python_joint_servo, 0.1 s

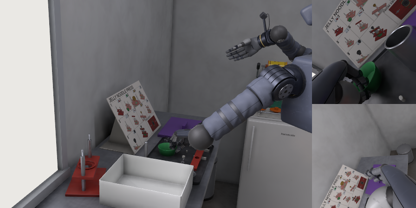R joints 95 12 -64 122 47 -99 162, 458 109 504, 38 84 -38, 81 -50 -30, 96, tips 15 -12 123, 21 106 124, 4 106 125, -13 107 122, -28 104 102. L joints 22 49 -55 110 -11 -95 91, 482 366 37, 13 36 -93, -71 -62 -34, 0, tips 15 -40 124, 24 -54 126, 6 -56 126, -10 -40 61, -21 -40 55. Torso joints 849. Base. Camera -732 1150 711, 84 -46 -30, -47 -88 4
right.servo_j([1.651, 0.211, -1.113, 2.129, 0.820, -1.729, 2.835])
right.gripper.move(0.096)
right.move_thumb(0.015, -0.012, 0.123)
right.move_index(0.021, 0.106, 0.124)
right.move_middle(0.004, 0.106, 0.125)
right.move_ring(-0.013, 0.107, 0.122)
right.move_little(-0.028, 0.104, 0.102)
left.servo_j([0.377, 0.861, -0.953, 1.912, -0.185, -1.655, 1.585])
left.gripper.move(0.000)
left.move_thumb(0.015, -0.040, 0.124)
left.move_index(0.024, -0.054, 0.126)
left.move_middle(0.006, -0.056, 0.126)
left.move_ring(-0.010, -0.040, 0.061)
left.move_little(-0.021, -0.040, 0.055)
torso.move(0.849)
base.move(0.000, 0.000, 0.000)

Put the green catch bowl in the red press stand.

left.servo_j([0.380, 0.869, -0.945, 1.930, -0.176, -1.666, 1.575])
left.move_thumb(0.017, -0.056, 0.118)
left.move_index(0.023, -0.046, 0.123)
left.move_middle(0.006, -0.047, 0.121)
left.move_ring(-0.010, -0.040, 0.058)
left.move_little(-0.021, -0.040, 0.054)
